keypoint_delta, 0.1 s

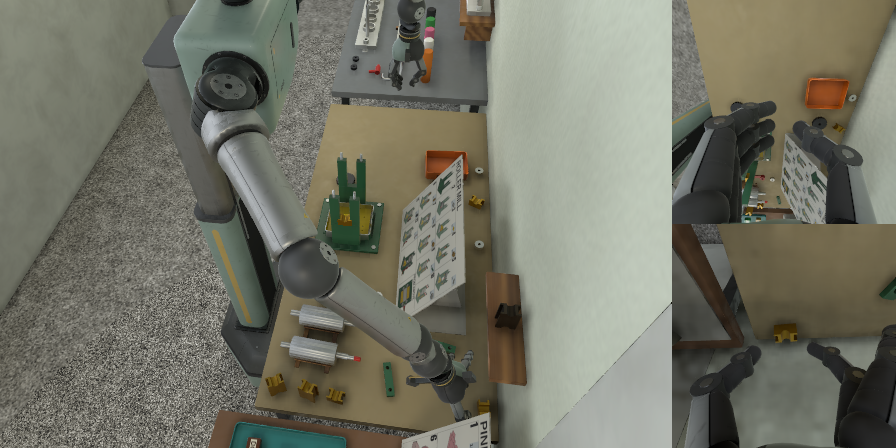R 245 1189 415, 45 89 -4, 9 0 100, 53, tips 0 -36 145, 23 103 129, 0 35 147, -23 103 129. L 169 953 1302, 0 100 -1, 99 0 -15, 20, tips 0 20 145, 23 -18 147, 0 -18 147, -23 -18 147. Base. Camera 1277, -4 78 62, 100 5 0

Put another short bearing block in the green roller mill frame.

R508513500499500495500500504t500500500m500500500r500500500 L500500500504500499495500500t500500500i500500500m500500500r500501500 B500500500
